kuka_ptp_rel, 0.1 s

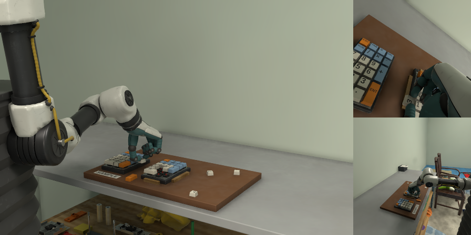R joints 0 3 98 -15 -65 32, 440 -290 61, 0 1 -100, 88 -47 0, 4, tips 18 31 106, 18 58 108, 6 43 73, -10 40 64, -22 40 58. Torso joints 447. Base. Camera -771 -684 485, 95 23 -22, 23 -97 -1

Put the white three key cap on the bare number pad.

PTP_REL {A1 0.87, A2 -0.24, A3 -1.60, A4 -3.74, A5 -2.90, A6 7.93}
GRIP(3.1)
